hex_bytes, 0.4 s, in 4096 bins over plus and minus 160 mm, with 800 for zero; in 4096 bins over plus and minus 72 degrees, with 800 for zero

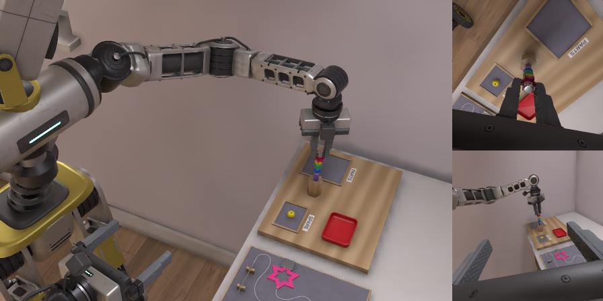R -147 760 592, 60 8 80, 80 -5 -59, 110. L 232 948 1020, 0 100 0, 100 0 5, 21. Base. Camera 1118, 0 68 73, 100 0 0

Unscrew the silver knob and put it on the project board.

800800800800800800000800800800802800DABCFA800800800
